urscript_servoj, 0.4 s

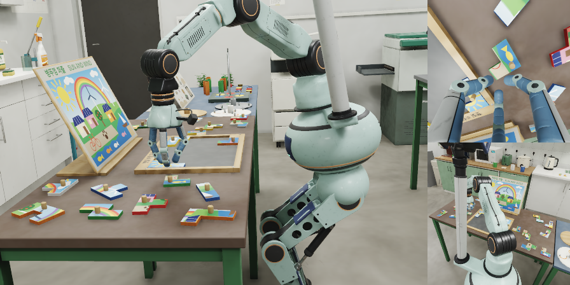R joints -51 48 64 -10 62 22, 385 494 59, 0 0 -100, 84 54 0, 23, tips 0 -20 146, 17 10 146, -17 10 146. Torso joints 195. Base. Camera 142 1630 402, 10 -96 -26, -99 -9 -6
servoj([-0.8844, 0.8428, 1.1106, -0.1661, 1.0776, 0.3880])
rq_move(213)
set_thumb([0.000, -0.020, 0.146])
set_index([0.017, 0.010, 0.146])
set_middle([-0.017, 0.010, 0.146])
set_torso([0.195])
set_base([0.000, 0.000, 0.0000])

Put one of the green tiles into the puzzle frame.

servoj([-0.9273, 0.9280, 0.9752, -0.1620, 1.1268, 0.5173])
set_index([0.018, 0.010, 0.146])
set_base([0.000, 0.000, -0.0001])
